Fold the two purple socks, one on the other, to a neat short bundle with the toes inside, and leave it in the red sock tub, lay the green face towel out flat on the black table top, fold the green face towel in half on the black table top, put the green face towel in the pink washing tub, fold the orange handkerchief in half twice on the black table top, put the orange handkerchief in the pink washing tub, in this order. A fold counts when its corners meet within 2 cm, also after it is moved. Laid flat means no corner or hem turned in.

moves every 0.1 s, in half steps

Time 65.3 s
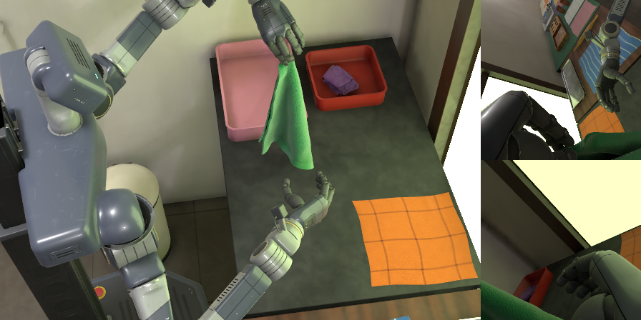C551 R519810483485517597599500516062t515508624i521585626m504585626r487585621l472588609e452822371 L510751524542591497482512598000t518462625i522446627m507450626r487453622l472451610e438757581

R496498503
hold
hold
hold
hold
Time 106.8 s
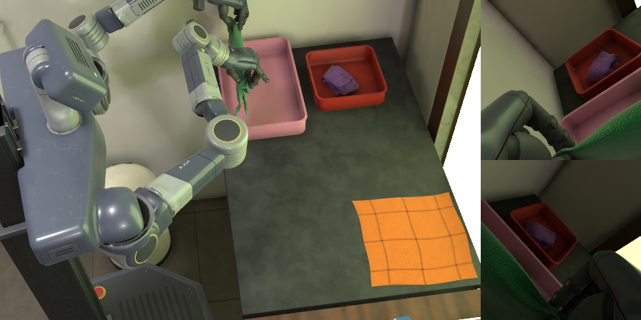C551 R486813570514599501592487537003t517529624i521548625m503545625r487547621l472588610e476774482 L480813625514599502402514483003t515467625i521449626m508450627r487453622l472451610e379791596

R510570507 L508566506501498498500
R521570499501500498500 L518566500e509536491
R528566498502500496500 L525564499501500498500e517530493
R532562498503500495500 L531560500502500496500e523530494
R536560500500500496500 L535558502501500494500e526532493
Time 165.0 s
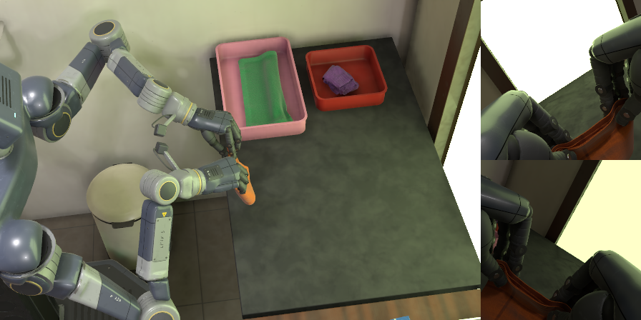C551 R478819494528590534587461530000t514538625i521551626m504550627r488547621l472549609e434843418 L476819513536590475408539508000t517463626i523449626m504453626r487453621l472452609e393796596

R498458508497500522500t502519493i499488495e543432517 L497458514496500524500t501475490i497514494m501506496
R497466503498500516500t503523491i498486494m501492495 L496468509498500518500t501472488i497516493m501507496
R498480500499502510500t503526489i498484493m501491495 L497482505499500510500t502468486i498518492m501508495
Rt504529487i498482492 L498494501499500504500t502465484i497519492m500509495
Rt505532485i500480491m501490494 Lt502462482m499510495
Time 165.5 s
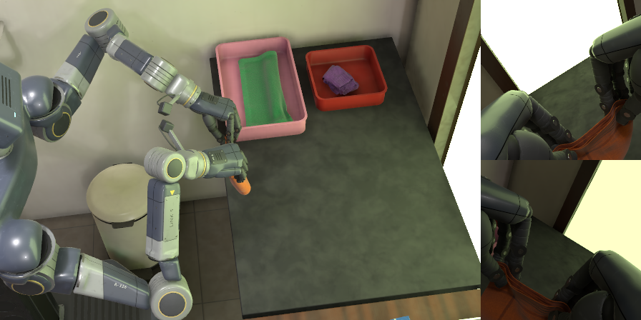C551 R477811495516593533592474530000t514538625i520552626m503550626r488547621l472549609e442832422 L475811515524593473404527508000t517463626i524449626m506453625r487453621l472452609e393788595

Rt505534483i499479490m502489494 Li495520491
Li498521490
Rt504531485i497481491 Lt502465483i498520491m497509495
Rt504532485i497480491 Lt500470487i498517493m497508496
Rt504533483i497479490 Lt501468485i498519491m499508495
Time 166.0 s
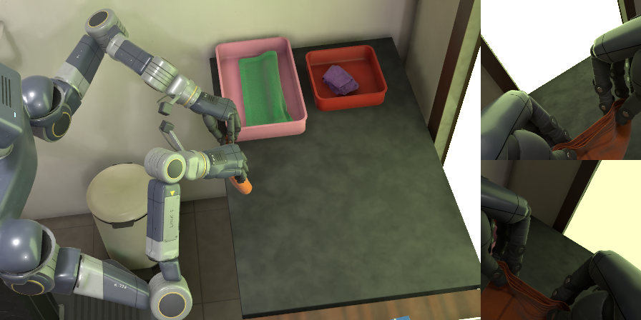C551 R477811495516593532592473530000t516539625i522552626m508551627r488547621l472549609e441832421 L475812515524593472404527508000t517462625i521448626m503455625r487453621l472452609e393788595

Rt503530485i497480491 Lt501471488i499518493m502505497
Rt503533483i497478490 Lt502468485i500520491m501507496
Rt503531485i497480491 Lt501470486i500520492
Rt503532485 Lt501469486
Rt502526489i497483493m496490495 L498498500t499475490i498517494m498506497
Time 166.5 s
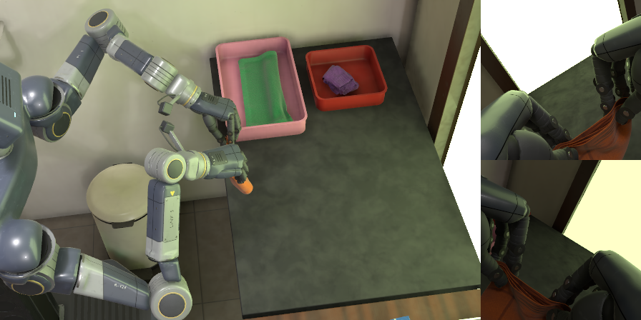C551 R477812495516593532592473530000t516539625i523551626m509551627r488547621l472549609e441832421 L475812515524593473404527508000t520462625i523447626m507453626r487453621l472452609e393788595

Rt500518493i497488495m496492496 Lt497481493i497513495m497504498
Rt501517494
Rt502519493 Lt499479492i501514495m499503498
Rt502519493 Lt499480492i500513495
Rt502518494 Lt498481493
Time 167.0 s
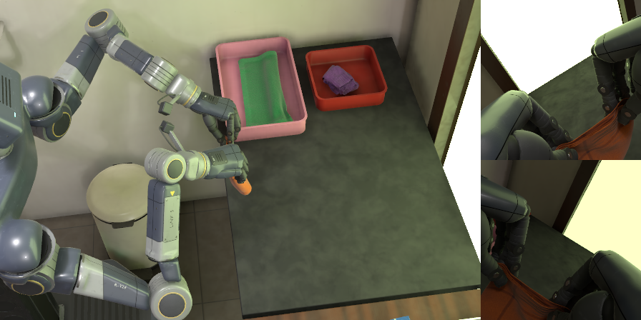C551 R477812495516593532592473530000t514538625i522550625m504550627r488547621l472549609e441832421 L475812515524593472404527508000t519462626i522448626m504456624r487453621l472452609e393788595

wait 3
Rt502519493
hold
Le504510499
Le511528499
Le517544496
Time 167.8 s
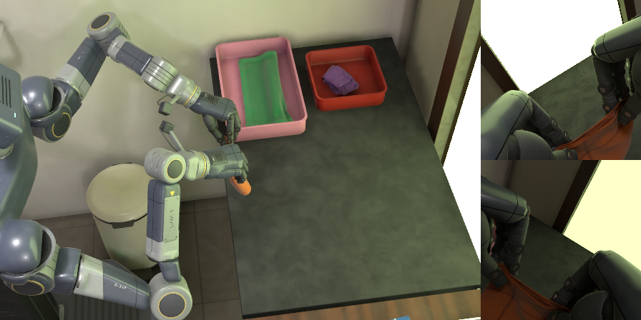C551 R477812495516593532592473530000t514537625i522550625m504550627r488547621l472549609e441832421 L475812515524593472404527508000t519463626i521448626m504456624r487453621l472452609e394791595

Le516540496
Rt503522492i498488495m501492496
Rt503521492m501493496
R499498498t502519494i498490496
hold
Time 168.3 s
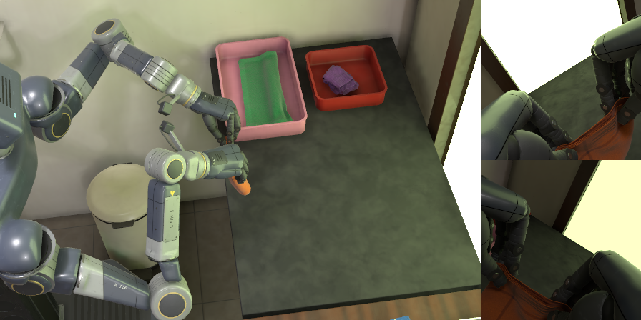C551 R477812495516593532591473530000t514539625i522551626m504550627r488547621l472549609e441832421 L475812515524593472404527508000t519463626i521448626m504456624r487453621l472452609e395796594

hold
B503499504
B512495516
B524490533
B536485549
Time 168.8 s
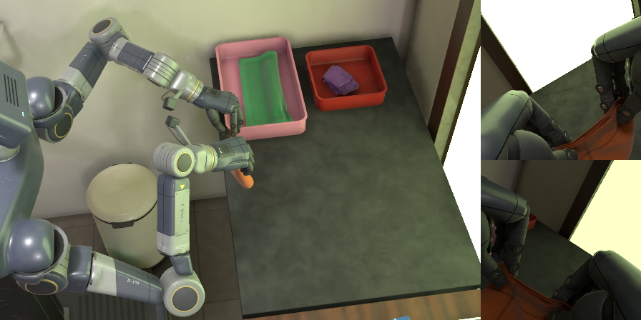C551 R482811502515593533589473537000t514539625i521552626m504551627r488547621l472549609e449832425 L478811522526593474404527501000t519463626i521448626m504456624r487453621l472452609e395795595

B545483559
B548482562
B544483559
Rm500492496 B536486550
B525491535
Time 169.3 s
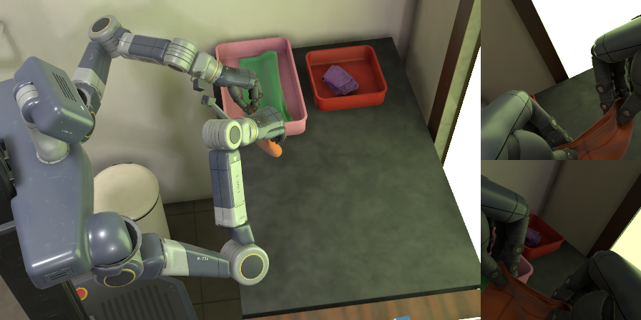C551 R499812525506593536580474554000t514539625i521552626m504551627r488547621l472549609e482832443 L490812544530593480405526481000t518463626i521448626m504456624r487453621l472452609e392796598

B512496516
hold
hold
hold
hold
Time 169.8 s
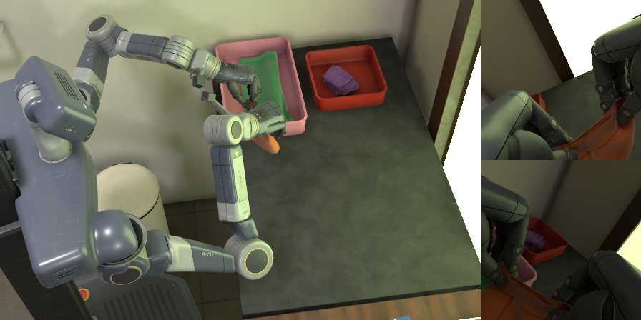C551 R498811527507593536579473556000t514539625i521552626m503551627r488547621l472549609e485832446 L490811545531593481406527480000t518463626i521448626m504456624r487453621l472452609e391795598

hold
hold
hold
hold
hold
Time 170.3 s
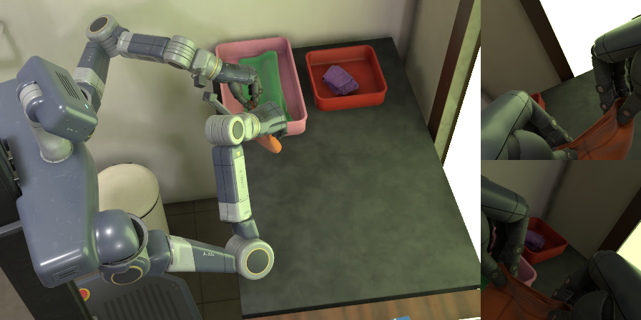C551 R499812527506593536579473556000t514539625i521552626m503551627r488547621l472549609e486832446 L490812546531593480406527480000t518463626i521448626m504456624r487453621l472452609e391795598

hold
hold
hold
R493498515500502500500 L495498516500502500500
R486498536500506500500 L491498539500506500500
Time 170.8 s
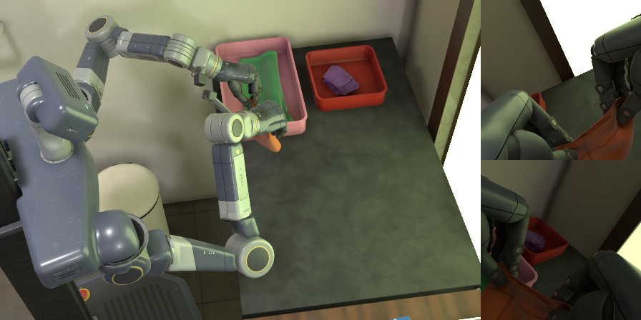C551 R498812529507593536579474555000t514539625i521552626m503551627r488547621l472549609e485832447 L490812548530593480406527481000t518463626i521448626m504456624r487453621l472452609e390796599

R478500559500508500500 L485498563499508502500t499479492i499513495
R472498577499510502500 L480498579499510502500t498480493i499512496
R469498586499512502500t503519493i499487495 L479500590499514502500e452528502
R467498590500514500500t503522491i499485494m501491496 L478500594499514502500e458528500
R468500593502514501500t504525489i498483493m501490495 L479498597502514501500t498479492i497513495
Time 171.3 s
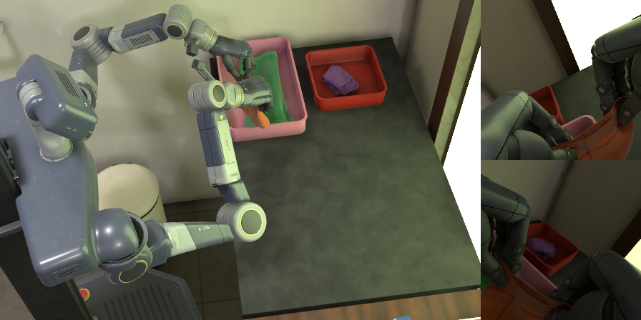C551 R491812552509594534585475546000t514539625i524551626m503551627r488547621l472549609e481824464 L485812571526593476404525491000t519462626i522447626m504456624r487453621l472452609e378804599

R468502593501514503500t504529487i496482492m501489494 L479498597501514503500t499476490i497515494m501503498
R470502589499514502500t504531485i495482491m502488493e462462568 L480502595501514503500t498481493i498513495m501502499
R472508581500512500500t506534483i496479490m503488493e460462562 L480510588501512503500
R480526560501510503500 L486526566501510503500
R490546536 L494546541501506503500t499478491i498515494m500503498
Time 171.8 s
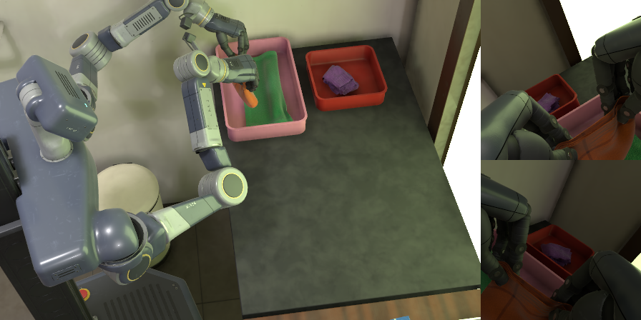C551 R484815573510594532590477537000t513540625i522551626m502550626r488547621l472549609e471816482 L480815593522594473403523501000t519462625i522447626m505455625r487453621l472452609e376810599

R501562514500502504500 L503560518501502505500t498480492e500524496
R511566502500502504500t506534483 L509564505501500505500t499478491e505522496
R522562499500500507500 L520560502500500507500t499475490i498517493m500504498e518516497
R532556501498500511500 L530554504499500509500t500472487i498519492m500505497
R542550500499500513500 L539546505499500513500t499474489i497518493m501504498
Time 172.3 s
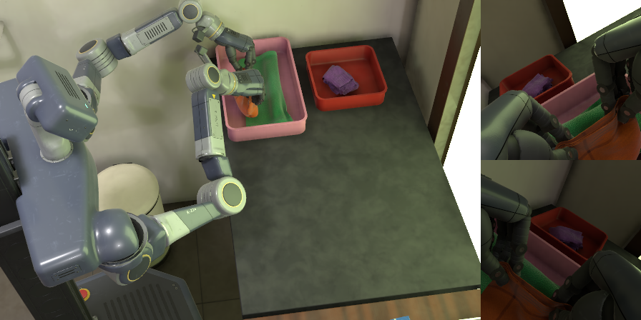C551 R488832576504595531592484536000t513540625i522551626m502550626r488547621l472549609e470823480 L485833596514595472401516502000t519461625i522447627m504457623r487453621l472452609e380815598

R546544502499500513500 L542542504498500515500t497482493i496513495m501501500
R546538502498500515500 L541536506499500513500t499481493i501515495
R541534501498500515500 L540532508499500513500t499478491i502517494m500503499
R541532501498500515500 L539528505499500513500t498474489i499519493m500504498
R541530501498500515500 L537528504499498513500t498477490i498517493m500503498
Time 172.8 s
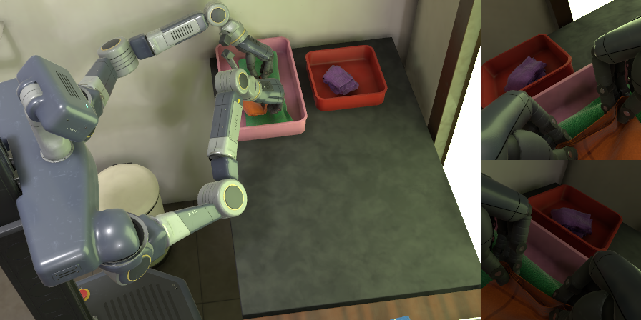C551 R499843578491595529593498536000t513540625i522551626m502550626r488547621l472549609e470823480 L496843598501595470400502502000t520460625i521446627m504457624r487453621l472452609e395813596

R535524500499500513500 L531524502499498513500t498479492i499516494m500502499
R526518499499500509500 L524518503499500509500t497483493i499515494m500501499
R514508497500500504500 L511508502500500504500t498481493
L503500499t497483493
R500498496t505531485i497480491m503489494
